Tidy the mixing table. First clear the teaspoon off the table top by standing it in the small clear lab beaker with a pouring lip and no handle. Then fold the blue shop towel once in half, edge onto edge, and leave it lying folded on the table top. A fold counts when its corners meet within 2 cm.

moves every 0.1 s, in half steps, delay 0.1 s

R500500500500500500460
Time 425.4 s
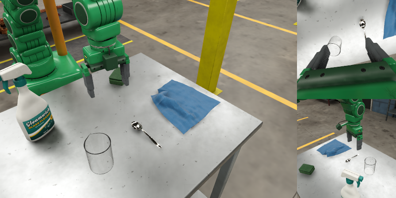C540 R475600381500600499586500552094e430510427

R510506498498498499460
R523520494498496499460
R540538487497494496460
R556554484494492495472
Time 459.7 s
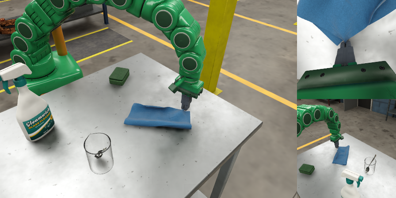C540 R540652418500600499419500559002e486551441

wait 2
R505484496503504499500
R511470492503510499500
R518470487500516500500
R523482482499520502500
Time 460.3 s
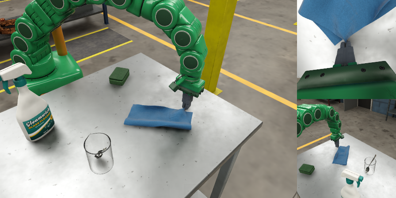C540 R542648417501600500422500563002e486550440

R523496481500522500500
R523508481498518499500
R513520489500512500500
R506522496
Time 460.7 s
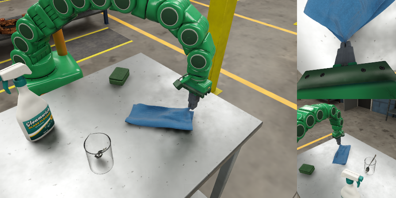C540 R546648413500600500432500573002e490555438

R503512499
hold
hold
hold
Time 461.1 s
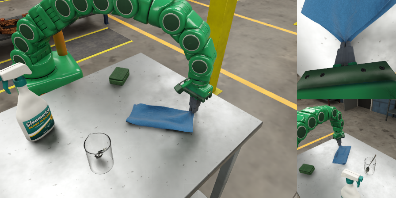C540 R547650413500600500433500574002e490556438

hold
R500500500500500500538
hold
hold
hold
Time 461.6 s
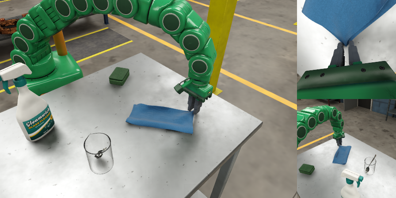C540 R547650413500600500433500574031e490556438

hold
hold
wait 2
R498486499
R498464499
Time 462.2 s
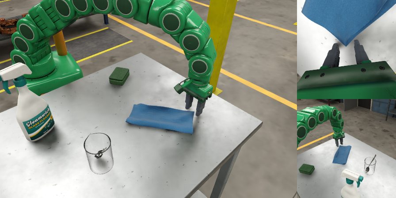C540 R547649413500600500433500574040e490556438

R495444504
R485432512
R481434515
R482448513
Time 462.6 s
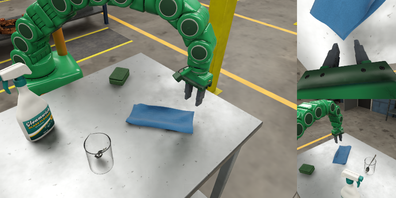C540 R544636415500600500433500574040e485546440

R488466510
hold
R497498501
hold
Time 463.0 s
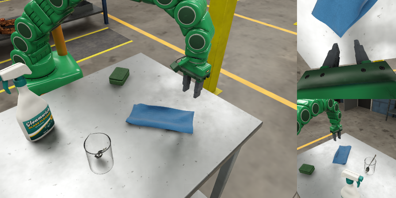C540 R543631416500600500433500574040e484543441

hold
R488502501500514500520
R474502502500528500500
R461502505499542502500
R454502506499552502500
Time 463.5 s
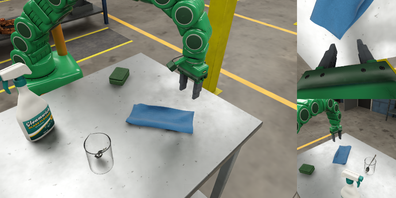C540 R539632417500600500444500583060e480540442

R447500507500558500500
R445500506500560500500
R448500505500558500500
R447500507499558502500
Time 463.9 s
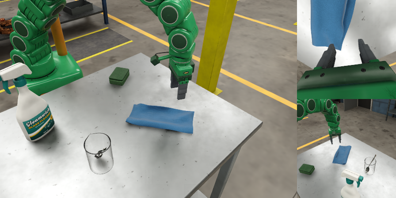C540 R527633418500600500485500599060e471533443

R449500508499558502500
R447504507502558501500
R444502507502560501500e462480501
R444502507500560500500
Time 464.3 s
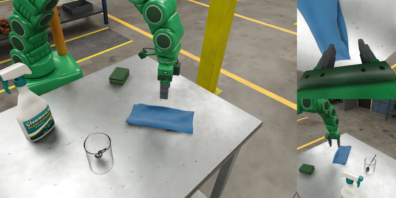C540 R516633420500600500529500596060e463529444

R444504507500560500500
R438508507501558503500
R441504506501556503500
R443506507500552500500
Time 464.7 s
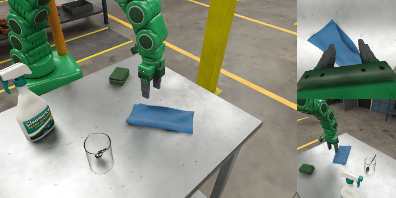C540 R503634421500600500568500573060e455525447

R455508504500540500500
R469506504501526503500
R483502503501514503500
R496498500500504500500
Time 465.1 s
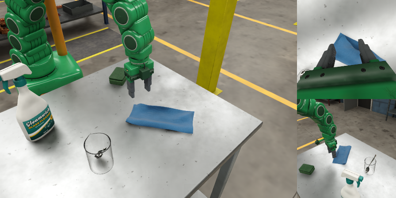C540 R494636423500600500585500552060e452524449

hold
hold
hold
hold
R500480500
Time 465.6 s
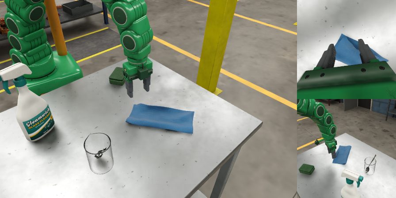C540 R494636422500600500586500552060e451523449

R500456500
R500438500
R499434502
R499444502
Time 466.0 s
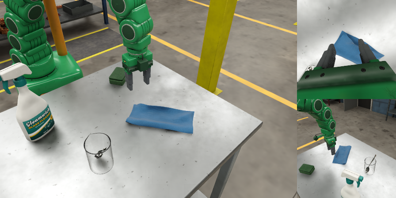C540 R494624422501600500585500552060e447517452

R499462502
R501480498
hold
hold
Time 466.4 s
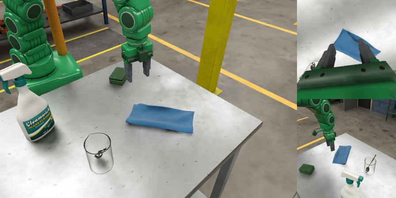C540 R494618422500600500586500552060e446514453

hold
hold
hold
hold
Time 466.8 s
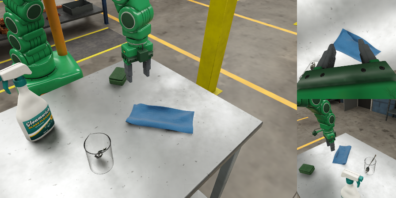C540 R494618422500600500586500552060e446514453

hold
hold
hold
hold
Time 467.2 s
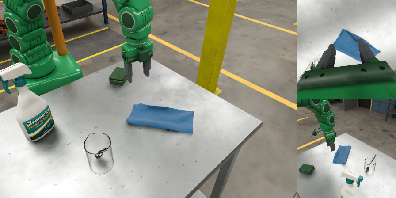C540 R494618422500600500586500552060e446515453

done
